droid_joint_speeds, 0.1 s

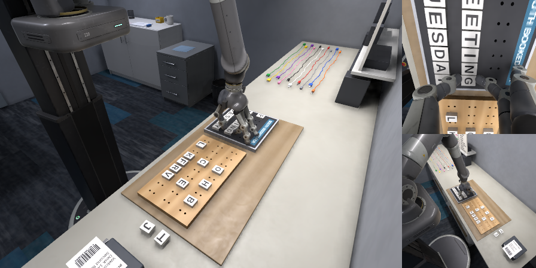R joints -33 68 -7 97 19 19 12, 520 236 828, 0 0 -100, 99 -16 0, 29, tips 0 -28 175, 30 102 174, 0 24 178, -30 95 176. Torso joints 978. Camera 755 -492 1373, -36 71 -60, 90 44 -2

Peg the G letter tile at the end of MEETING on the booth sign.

[0.00, 0.00, 0.00, 0.00, 0.00, 0.00, 0.00, 0.82, 0.000, -0.025, 0.005, 0.000, -0.017, 0.016, 0.000, 0.040, 0.010, 0.000, 0.000, 0.000, 0.000]
